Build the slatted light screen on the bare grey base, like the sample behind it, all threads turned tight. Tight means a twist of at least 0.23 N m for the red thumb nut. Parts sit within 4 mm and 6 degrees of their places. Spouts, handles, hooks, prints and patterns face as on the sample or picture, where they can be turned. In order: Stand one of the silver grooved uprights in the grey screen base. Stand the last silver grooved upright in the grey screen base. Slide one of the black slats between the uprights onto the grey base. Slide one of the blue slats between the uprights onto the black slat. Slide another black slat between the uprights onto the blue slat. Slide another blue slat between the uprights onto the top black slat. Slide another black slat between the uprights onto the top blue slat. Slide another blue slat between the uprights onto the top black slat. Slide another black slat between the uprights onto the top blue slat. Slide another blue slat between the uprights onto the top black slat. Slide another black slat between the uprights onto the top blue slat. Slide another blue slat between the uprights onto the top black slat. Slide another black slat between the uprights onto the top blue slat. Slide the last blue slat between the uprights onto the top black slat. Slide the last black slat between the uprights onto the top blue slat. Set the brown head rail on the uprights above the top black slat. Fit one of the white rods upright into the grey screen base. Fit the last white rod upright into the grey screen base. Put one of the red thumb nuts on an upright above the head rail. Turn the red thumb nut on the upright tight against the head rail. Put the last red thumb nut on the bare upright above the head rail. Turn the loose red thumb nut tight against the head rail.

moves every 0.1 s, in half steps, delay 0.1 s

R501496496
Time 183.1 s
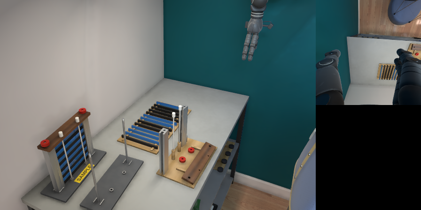C531 R617631604500600500453500412152t500408677i515590678m485590678e715523553

B502505500
B507517500
R497496494 B513531500
B517541500
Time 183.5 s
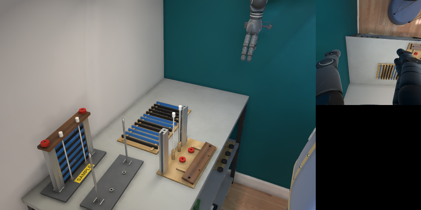C531 R614631601500600500453500412152t500408677i515590678m485590678e712523551

B518545500
B517542500
B513532501
B506516501
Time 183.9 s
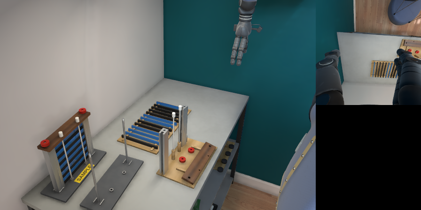C531 R597630587501600501453501412152t500408677i515590678m485590678e697523539

hold
hold
hold
hold
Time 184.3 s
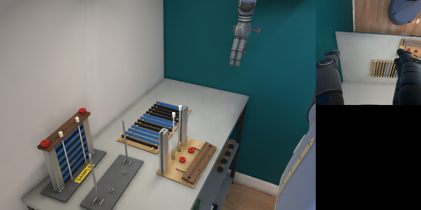C531 R597631587500600500453500412152t500408677i515590678m485590678e695524536

R487472484502496500500t500502500i500498500m500498500
R482458479500488500500t500511500i500489500m500489500
R458472459500472500500t500512500i500488500m500488500
R431500438500458500500t500510499i500490499m500490499
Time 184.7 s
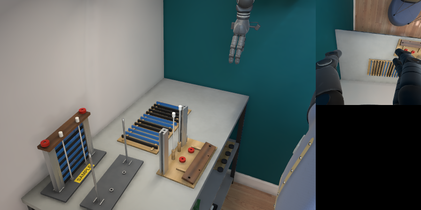C531 R593626584500600500458500409145t500416677i515582679m485582679e693521534

R412518423500450500500t500508499i500490499m500490499e448500526
R407524420500448500500t500506500i500489500m500489500e448520547
R411528419498450500500t500506500i500488500m500488500
R413530419498452502500t500507500i500488500m500488500e439518544
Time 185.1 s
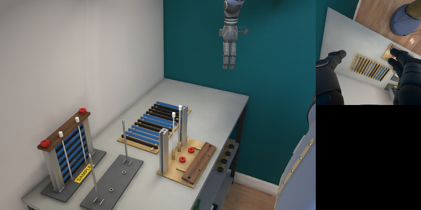C531 R575630568501600501494501400121t500426677i515569678m485569678e681519538

R411530417498454502500t500507500i500488500m500488500e434522547
R409530418498456502500t500508500i500488500m500488500e423512535
R409530420498456502500t500508500i500488500m500488500
R409530418498456502500t500509500i500488500m500488500
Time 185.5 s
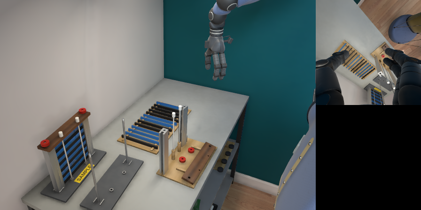C531 R555637551501600501528501404097t500435677i515554678m485554678e664520545

R411532417499456504500t500509500i500488500m500488500
R409532418499456504500t500510500i500488500m500488500
R409530422498454502500t500510500i500488500m500488500
R410530424498454502500t500511500i500489500m500489500e397502495
